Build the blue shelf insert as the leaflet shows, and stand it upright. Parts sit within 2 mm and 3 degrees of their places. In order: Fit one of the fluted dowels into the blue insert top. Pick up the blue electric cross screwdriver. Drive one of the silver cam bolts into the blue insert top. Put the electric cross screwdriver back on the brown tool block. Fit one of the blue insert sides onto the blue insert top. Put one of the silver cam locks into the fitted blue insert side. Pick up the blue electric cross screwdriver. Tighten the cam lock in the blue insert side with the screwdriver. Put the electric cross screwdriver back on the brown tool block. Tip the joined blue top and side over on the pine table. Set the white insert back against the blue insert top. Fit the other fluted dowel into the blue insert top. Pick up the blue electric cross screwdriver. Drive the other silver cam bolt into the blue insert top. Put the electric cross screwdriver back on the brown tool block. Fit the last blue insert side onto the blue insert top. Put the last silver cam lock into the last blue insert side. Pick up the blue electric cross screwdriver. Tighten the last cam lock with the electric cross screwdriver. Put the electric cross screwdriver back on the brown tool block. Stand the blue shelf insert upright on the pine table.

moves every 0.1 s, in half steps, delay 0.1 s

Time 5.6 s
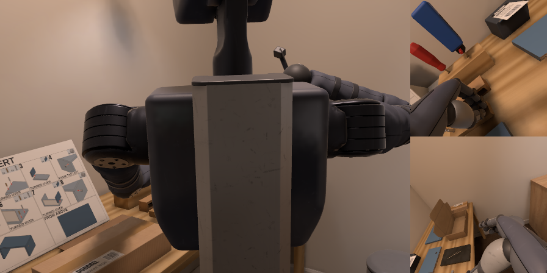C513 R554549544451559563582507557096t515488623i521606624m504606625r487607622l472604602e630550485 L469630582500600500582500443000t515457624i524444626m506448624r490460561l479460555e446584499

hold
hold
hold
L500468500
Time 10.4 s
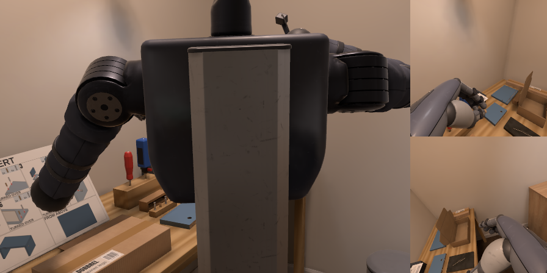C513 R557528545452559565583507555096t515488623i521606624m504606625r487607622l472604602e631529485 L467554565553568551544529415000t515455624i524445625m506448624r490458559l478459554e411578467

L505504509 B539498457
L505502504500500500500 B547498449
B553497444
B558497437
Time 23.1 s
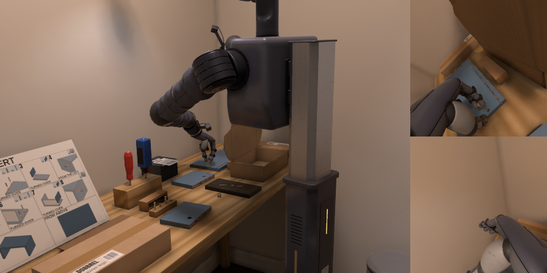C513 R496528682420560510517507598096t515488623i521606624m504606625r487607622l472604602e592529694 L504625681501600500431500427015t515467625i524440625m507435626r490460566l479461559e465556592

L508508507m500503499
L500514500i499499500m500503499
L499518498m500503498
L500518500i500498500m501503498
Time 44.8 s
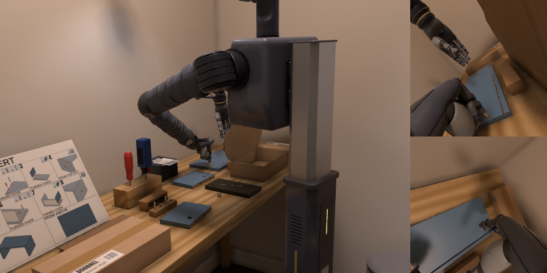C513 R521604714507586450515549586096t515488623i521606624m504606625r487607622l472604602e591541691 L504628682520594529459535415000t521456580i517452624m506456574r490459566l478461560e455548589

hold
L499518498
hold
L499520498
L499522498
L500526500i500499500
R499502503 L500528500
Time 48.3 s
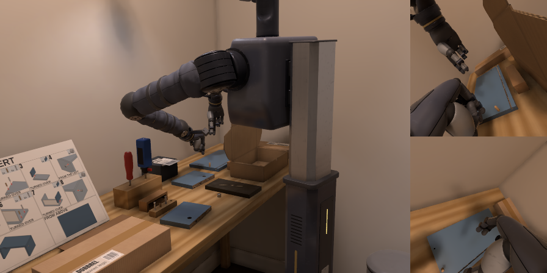C513 R507598699493597477502523597072t515504624i524591625m506590625r490541566l479539560e591541691 L496615671516593533464537414000t521456580i518452625m506456574r490459566l478461560e443546574

R432466412532484523500t500504500i500497500m500498500 L477478405517472509500e501594351
R437466412525482520500t500514500i499494500m500493499r500500498l500500498 L478482402517468509500
R439464411521480516500t500504500i500498500m500498500r500499500l500500499 L474484397517466509500
R439462408517478513500t500497500i500501500e430504487 L469486391516466507500
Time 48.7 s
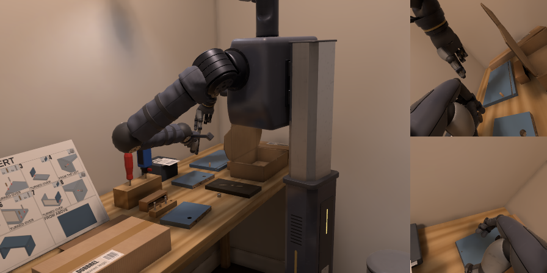C513 R492591681479598498488499599057t515513625i523584625m506585625r490541565l479539559e581545690 L489610651502589546481546413000t521456580i518452625m506456574r490459566l478461560e442566543

R441460407513476511500r500500501l500500501e427496487 L463488389516464507500
R442458409511474510500e427494482 L459490390514464508500
R445460409508474507500m500501500e427494478 L457492391513462506500
R446460411506474506500e427490473 L455492392513462506500e546484380
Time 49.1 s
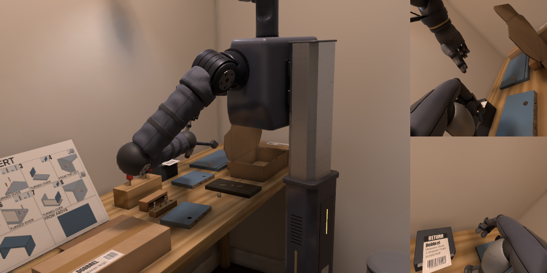C513 R479582661471596503471488595064t515507624i524587625m506586625r490540566l479539559e565545686 L480606627483583554500554416000t521456580i518452625m506456574r490459566l478461560e451574512

R443464410506472503500e425486470 L451494392513462506500e540470391
R439466408507470500500e423484466 L448494391512462505500e534458404
R437472407504470495500e423482459 L446494392512460505500e523448417
R435480408504468491500e422478453 L445496393512460505500e514442432
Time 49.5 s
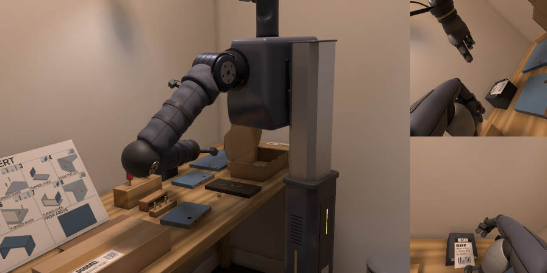C513 R466574641470595502452483586065t515507624i524587625m506587625r490540566l479539560e548542680 L468604604465577554521562425000t521456580i518452625m506456574r490459566l478461560e459567488

R429490410505466485500e422476446 L445496393512460505500e507440445
R425504412505462476500e422476437 L445496393511460503500e503442457
R424514413505460469500e423460431 L444496392511458503500e497444467
R424522417506460466500e425452423 L445496391509458504500
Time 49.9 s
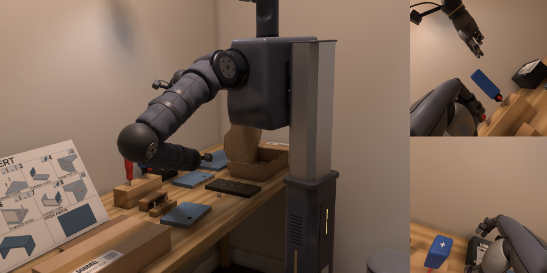C513 R451574621484599499429490569065t515507624i524587625m506587625r490540566l479539560e531537668 L455602581448571548539569439000t521456580i518452625m506456574r490459566l478461560e460553476

R440518438505470474500e446466435 L446496392507456505500
R473508469502486487500e476488467 L446498392507456505500
Re497500495 L448498391506456503500
L449496393505454504500
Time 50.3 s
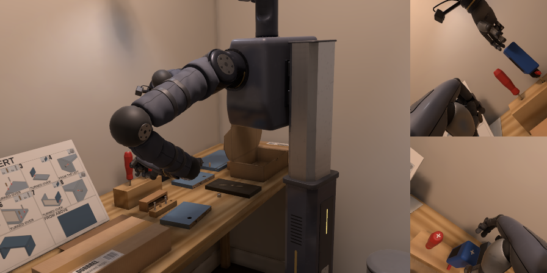C513 R441577610500600500417500555065t515507624i524587625m506587625r490540566l479539560e519530655 L443600557434567534553574458000t521456580i518452625m506456574r490459566l478461560e458542472

L461498417502464503500
R498502501500500500500 L481502456501482502500
hold
hold
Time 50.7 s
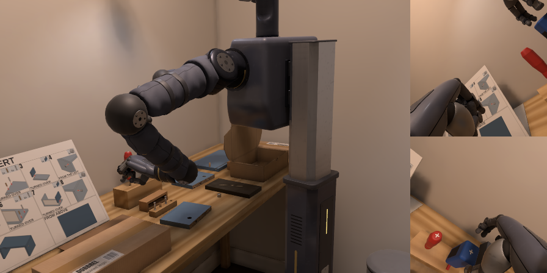C513 R441577611500600500417500556065t515507624i524587625m506587625r490540566l479539560e519530655 L436600543427565522558576471000t521456580i518452625m506456574r490459566l478461560e456536471

hold
hold
hold
hold
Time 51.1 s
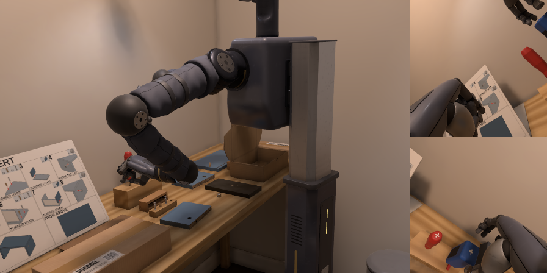C513 R441577611500600500417500556065t515507624i524587625m506587625r490540566l479539560e519530655 L436600543427565521559576471000t521456580i518452625m506456574r490459566l478461560e456536471

hold
hold
R505524501t500501500
R505550501501502502500t500505500i500497500m500497500r500500499l500500499
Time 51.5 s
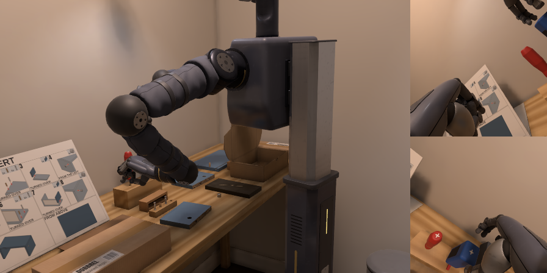C513 R441577611500600500417500556065t515507624i524587625m506587625r490540566l479539560e519530655 L436600543427565521559576471000t521456580i518452625m506456574r490459566l478461560e456536471

R503560501t500501500i500499500m501500500r500501500l501500500
R502560499501500502500m500499500r500500501
R502560499r500500501l500500501e508550490
R502558499e510550489 L502500499
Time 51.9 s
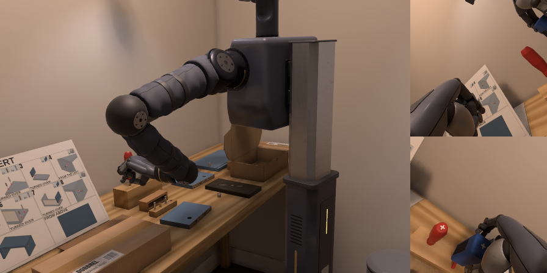C513 R442590611499600501417499556062t515509624i524585625m506586625r490540566l479539559e520537655 L436600543427565521559576471000t521456580i518452625m506456574r490459566l478461560e456536471

R500546500e508538490
R500530500e507530492
R500516500
hold
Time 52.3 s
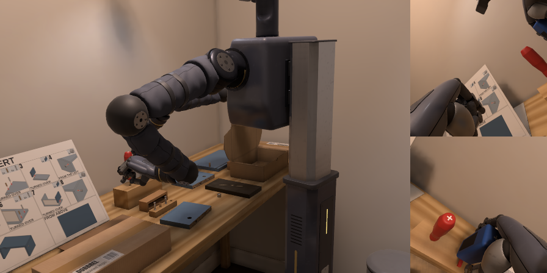C513 R442599611499600501417499556062t515508624i524585625m506585625r490540567l478539560e522546653 L436600543427565521559576471000t521456580i518452625m506456574r490459566l478461560e456536471

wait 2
Rt500505500i500495500m500495500
hold
Ri500495500m500495500
Rt500504500i500495500m500495500
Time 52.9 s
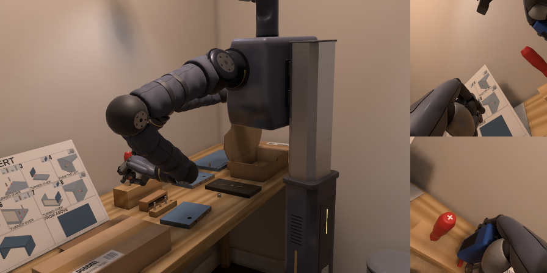C513 R442599611499600501417498556055t515511624i524582625m506582625r490540567l478539560e522547652 L436600543427565521559576471000t521456580i518452625m506456574r490459566l478461560e456536471

Rt500504500i500495500m500495500
Rt500504500i500495500m500495500
Rt500504500i500495500m500495500
Rt500504500i500495500m500495500
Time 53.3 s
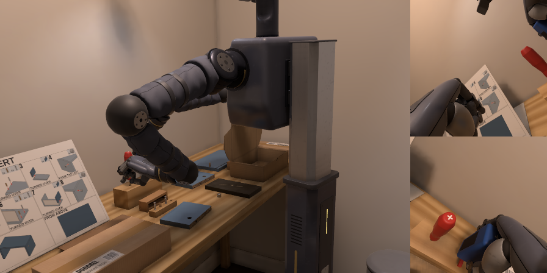C513 R442599611499600501417498556045t515516624i524576625m506576625r490540567l478539560e522547652 L436600543427565521559576471000t521456580i518452625m506456574r490459566l478461560e456536471

Rt500504500i500495500m500495500
Rt500499500i500498500m500499500
Rt501515497i499493498m500493497r500500498l501500499
Rt502531491i498486496m500486495r500500497l501500497
Rt504543484i498480494m499480492
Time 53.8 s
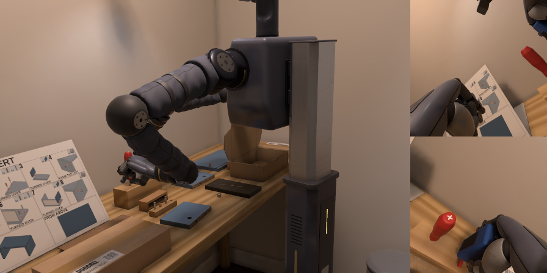C513 R442599611499600501417498556037t515519624i523571625m506571625r490540566l479539559e522547652 L436600543427565521559576471000t521456580i518452625m506456574r490459566l478461560e456536471

Rt504541484r500500497l501500497
Rt504541484i498478494m499479492r500500497l501500497
Rr500500497
Rr500500497l500500498
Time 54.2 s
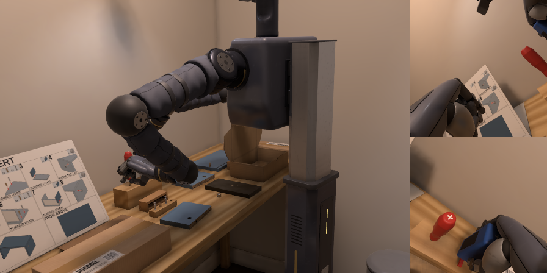C513 R442599611499600501417498556035t515521624i523571625m505571625r490540562l479539555e522547652 L436600543427565521559576471000t521456580i518452625m506456574r490459566l478461560e456536471

Ri498478493r500500497l500500498
hold
R502484499r500501497l500501498
R502456499
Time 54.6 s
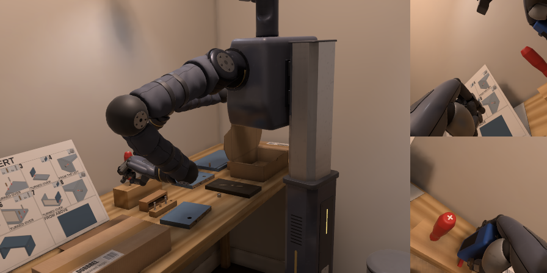C513 R442599611499600501417499556035t515521624i524571625m505571625r490540559l479539553e522547652 L436600543427565521559576471000t521456580i518452625m506456574r490459566l478461560e456536471

R500434500
R500424500
R504422495502496499500r499501499l500501499e491458508
R511416487500490500500e489438513
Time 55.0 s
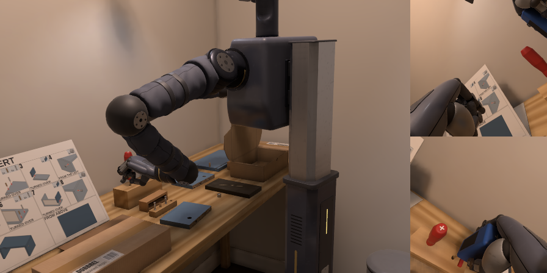C513 R442586611499600501417498556035t515520624i524571625m505571625r490541557l479540552e521542654 L436600543427565521559576471000t521456580i518452625m506456574r490459566l478461560e456536471

R525436464497476499500e498444520
R548478432496456498500r500502499e506476518
R565506409498442497500e510504513
R570504401498438497500e506508506
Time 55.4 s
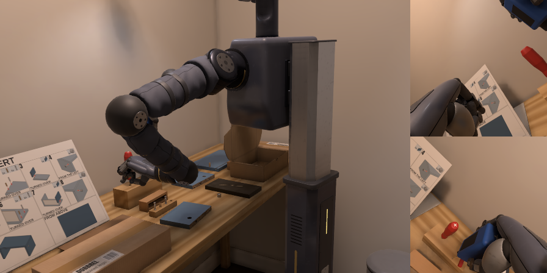C513 R449576600500600500406500534035t515520624i524571625m505571625r490542556l478541551e521532657 L436600543427565521559576471000t521456580i518452625m506456574r490459566l478461560e456536471

R565500402497438499500e500502500
R557506404497440502500e499522491
R542524425497452502500
R521546460497476502500
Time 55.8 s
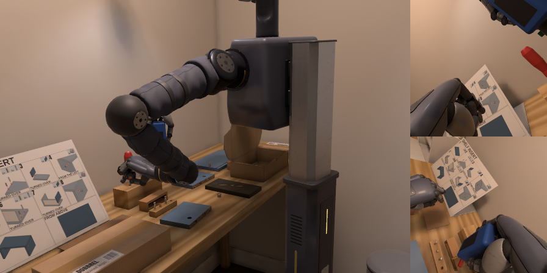C513 R463578579500600498400500490035t515520624i524571625m505571625r490543556l478541551e521535657 L436600543427565521559576471000t521456580i518452625m506456574r490459566l478461560e456536471

R506546490498492501500
R500524500
hold
hold
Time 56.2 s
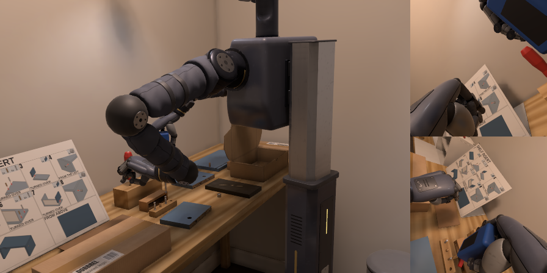C513 R464586576500600498401499483035t515520624i524571625m505571625r490543556l478541551e522541656 L436600543427565521559576471000t521456580i518452625m506456574r490459566l478461560e456536471

hold
hold
R497504502497500499500 L501500502
R495512503e509524499
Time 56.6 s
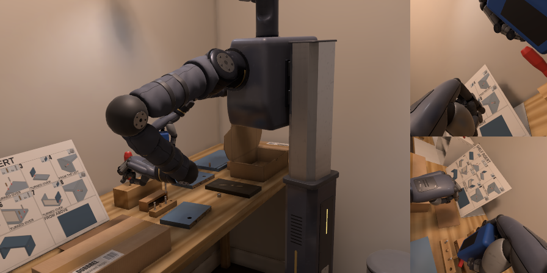C513 R464586576500600497401499483035t515520624i524571625m505571625r490543556l478541551e522541656 L436600543427565521559576471000t521456580i518452625m506456574r490459566l478461560e456536471

R497512502e510532497
R500508500e507524496
R502506499e505516497
R502506499e504510500
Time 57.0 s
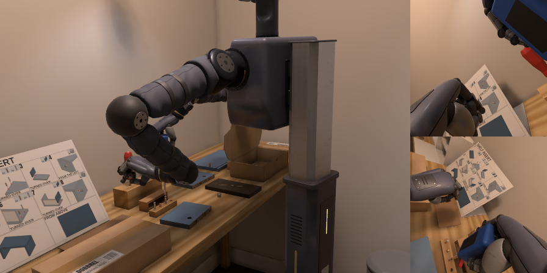C513 R463588577500600496401499483035t515520624i524571625m505571625r490543556l478541551e524546655 L436600543427565521559576471000t521456580i518452625m506456574r490459566l478461560e456536471

R501504502e501502502
hold
hold
hold
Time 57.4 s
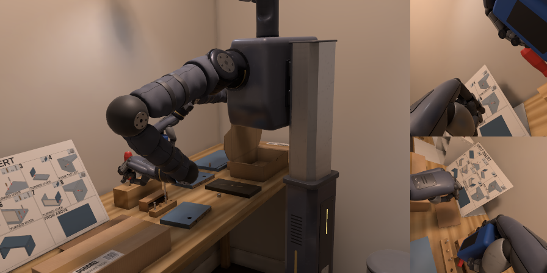C513 R463589577500600496401499483035t515520624i524571625m505571625r490543556l478541551e524547655 L436600543427565521559576471000t521456580i518452625m506456574r490459566l478461560e456536471

hold
R503504501
R501506502
R501504502
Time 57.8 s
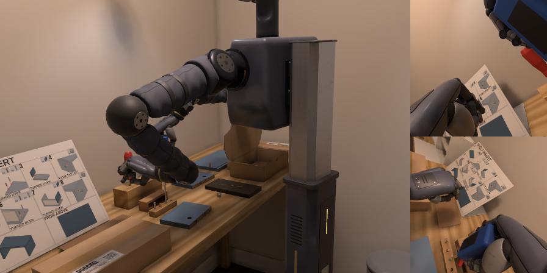C513 R463589577500600496401499483035t515520624i524571625m505571625r490543556l478541551e524547655 L436600543427565521559576471000t521456580i518452625m506456574r490459566l478461560e456536471

hold
hold
hold
hold
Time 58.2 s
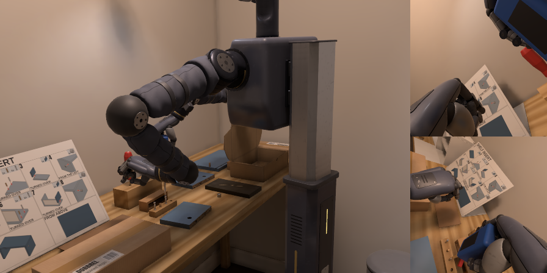C513 R463589577500600496401499483035t515520624i524571625m506571625r490543556l478541551e524547655 L436600543427565521559576471000t521456580i518452625m506456574r490459566l478461560e456536471

hold
R500494500
R500484500
R500476500
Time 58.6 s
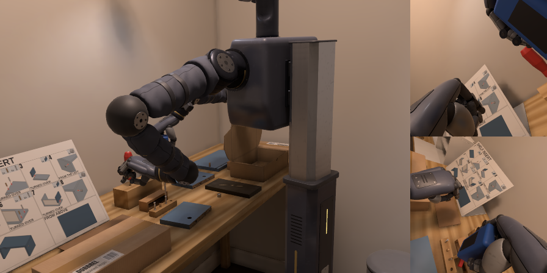C513 R463589577500600496401499483035t515520624i524571625m506571625r490543556l478541551e524547655 L436600543427565521559576471000t521456580i518452625m506456574r490459566l478461560e456536471

R504472502
R508472509
R509476516
R507484512
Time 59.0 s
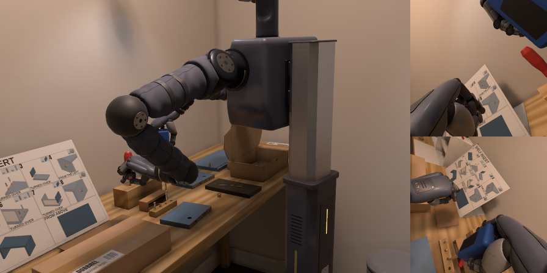C513 R464583578500600496401499483035t515520624i524571625m506571625r490543556l478541551e524545656 L436600543427565521559576471000t521456580i518452625m506456574r490459566l478461560e456536471

R503492505
hold
hold
hold
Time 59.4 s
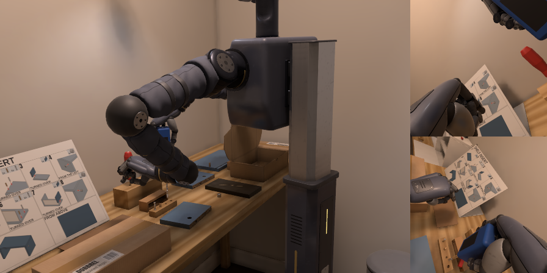C513 R465582579500600496401499483035t515520624i524571625m506571625r490543556l478541551e525544658 L436600543427565521559576471000t521456580i518452625m506456574r490459566l478461560e456536471

R504468519 L521508543493518495500
R508442542500498500500e513454539 L541518587485538490500
R513454574500496500500e537456564 L550520605482548489500
R519484600500494500500e563478577 L550522605482550489500
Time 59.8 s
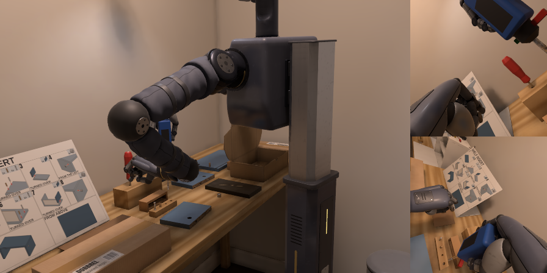C513 R466575585500600496402499482035t515520624i524571625m506571625r490543556l478541551e526540661 L441603555434570529556571456000t521456580i518452625m506456574r490459566l478461560e457539471

R522504612499494498500e582496582 L551522607483550491500
R523510614499494498500e586498572 L551522607486550492500
R523512611500494500500e587496562 L550522605490550494500
R524510609500496500500e591494556 L549522603492552498500
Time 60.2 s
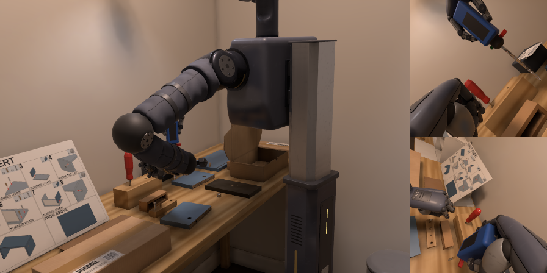C513 R470576609501600496402500478035t515520624i524571625m506571625r490543556l478541551e542537677 L453608578451577541539561431000t521456580i518452625m506456574r490459566l478461560e458547474

R527506609 L551522602493554500500
R528506611500498500500 L551524602494554501500
R528504611502496499500 L552524604497554502500e486556559
R528502611 L552524604499554503500e478552573
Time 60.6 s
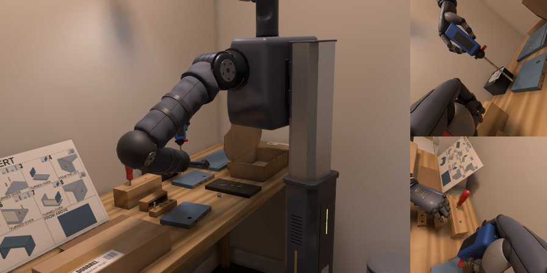C513 R476578633500600496403499476035t515520624i524571625m506571625r490543556l478541551e562536688 L464613601468579553509558419000t521456580i518452625m506456574r490459566l478461560e458559482

R525498610 L550524605500554504500e473546585
R527496609499498498500 L550524605501554506500e467538598
R528494611 L552522604501554506500
R528492611500498500500t506541484i497478493m500480492 L554520605497554506500
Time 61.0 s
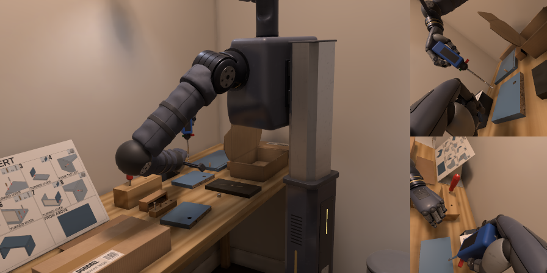C513 R482578657501600496403500474035t515520624i524571625m506571625r490543556l478541551e578533692 L476618623488578562475558422000t521456580i518452625m506456574r490459566l478461560e453569500

R528490611 L557514606496552509500
R527490609500498500500 L556512604493552511500
R528502607e531496501 L560508604490552515500
R526518596501498502500e521502500 L562502603489548518500
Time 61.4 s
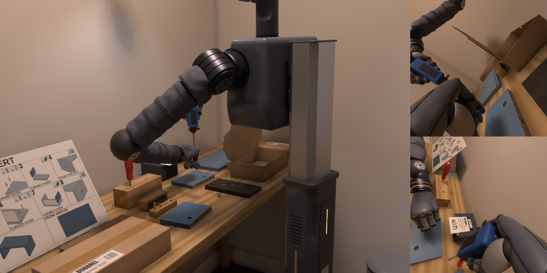C513 R488577681501600496404500473035t516520624i523571625m506571625r490543556l478541551e589532693 L489622646506580560443552436000t521456580i518452625m506456574r490459566l478461560e443568530

R517538562e512512497 L569498599484546521500
R507546524e502518496 L573494597482544524500
R502532503502498499500e501512497 L571498593481542527500
L567510583483540526500e583454642
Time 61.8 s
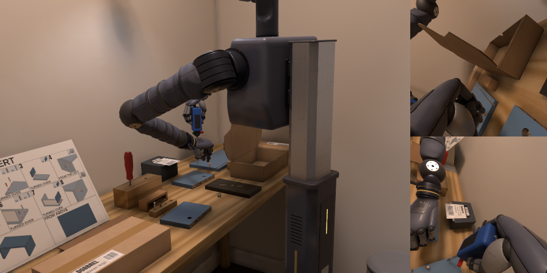C513 R491585692501600496404499472035t516520624i523571625m506571625r490543556l478541551e592534693 L504622667511587547417534456000t521456580i518452625m506456574r490459566l478461560e443552570

L548530558489528518500
Rt503541484 L526546529494514510500
L510534508
hold
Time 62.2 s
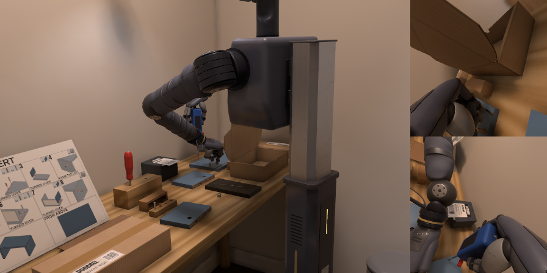C513 R491585692501600497404500472035t516520624i523571625m506571625r490543556l478541551e591535693 L513629678508592539407520470000t521456580i518452625m506456574r490459566l478461560e459549590

hold
hold
hold
hold
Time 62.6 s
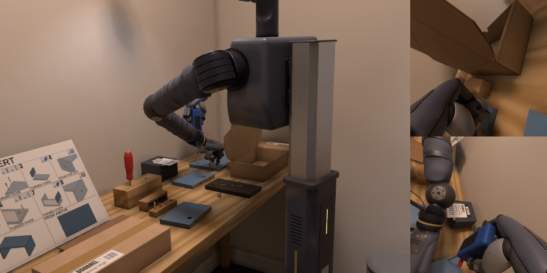C513 R491585692501600497404500472035t516520624i523571625m506571625r490543556l478541551e591535693 L513630678507592539407521470000t521456580i518452625m506456574r490459566l478461560e460551591

hold
R498496497 L497498499
hold
hold
hold
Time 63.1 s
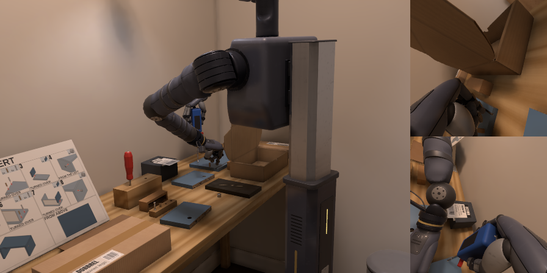C513 R491585692501600497404500472035t516520624i523571625m506571625r490543556l478541551e591535693 L512630678508592539407521470000t521456580i518452625m506456574r490459566l478461560e460550591

R502500499 L500506500
R502504499 L502512499
R502506499498500501500 L502514499
R500506500 L502512499
L502512499
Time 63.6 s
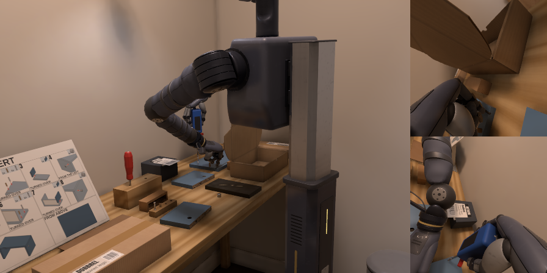C513 R491586692500600496404499472035t516520624i523571625m506571625r490543556l478541551e591535693 L512632678508592539407521469000t521456580i518452625m506456574r490459566l478461560e461552591

R500498500 L499514498
Li499499500
hold
Rt502541484
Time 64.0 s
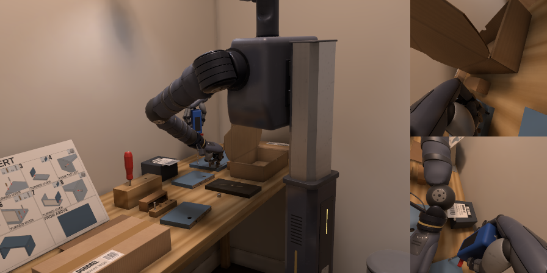C513 R491587691500600496404499472035t516520624i523571625m506571625r490543556l478541551e591536692 L513632678508591540407521470000t521456580i517452624m506456574r490459566l478461560e461553590

Li499498501
hold
hold
hold
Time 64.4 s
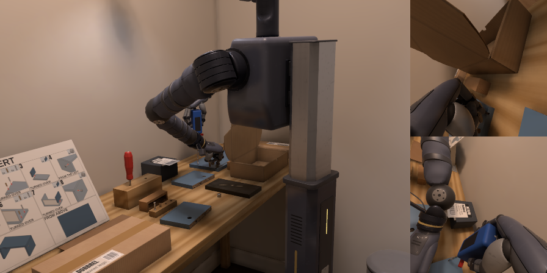C513 R491587692500600496404499472035t514520624i523571625m506571625r490543556l478541551e591536692 L513632678508591540407521470000t521456580i517453624m506456574r490459566l478461560e461553590

R500500504
hold
hold
R498498501 Li500499500
hold
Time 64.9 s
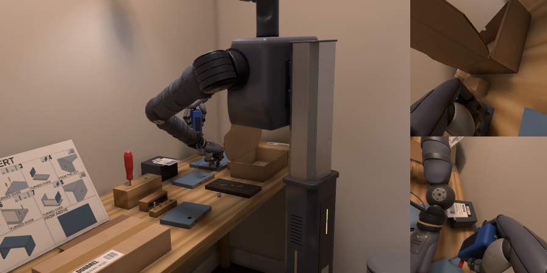C513 R491587692500600496404499472035t514520624i523571625m506571625r490543556l478541551e592536692 L513632678508591540407521470000t521456580i517452624m506456574r490459566l478461560e461553590

hold
R500500500 Li499497501
Li499496502
hold
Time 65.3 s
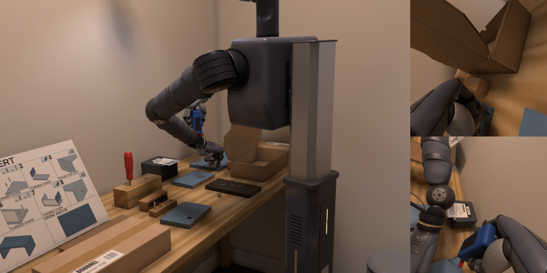C513 R491587692500600496404499472035t514520624i523571625m506571625r490543556l478541551e591536692 L513632678508591540407521470000t521456580i517452624m506456574r490459566l478461560e461553590

Li500499500
Rt505541484 L500514500i500501500
Li500499500
hold
